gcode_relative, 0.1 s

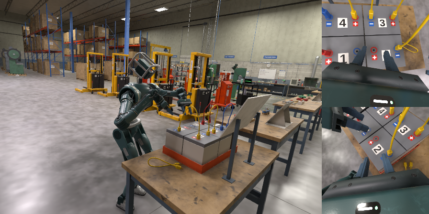R 412 -202 337, 55 46 -70, 64 -77 -1, 36. L 516 -82 323, 50 -40 -77, -64 -77 -2, 50. Base. Camera 813 -1450 665, -35 91 -22, 92 38 7

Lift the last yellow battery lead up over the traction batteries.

T1 G91 G1 X5.7 Y-16.6 Z-15.5 A0.4 B-0.5 C-3.6 S36.3
T2 G91 G1 X0.4 Y-1.1 Z0.5 A-0.1 B0.2 C-0.1 S50.1
